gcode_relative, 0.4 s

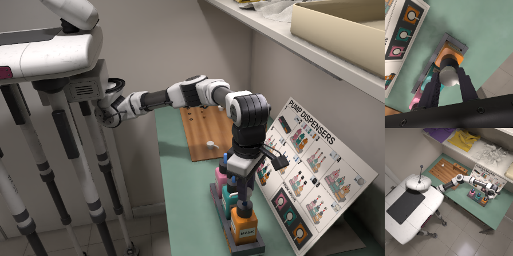R 592 -511 198, 0 0 -100, -70 -71 0, 30. Base. Camera 406 -1012 703, 11 85 -52, 98 -17 -6

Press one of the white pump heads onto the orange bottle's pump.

G91 G1 X-0.4 Y-0.4 Z-12.5 A0.0 B0.0 C0.0 S20.0
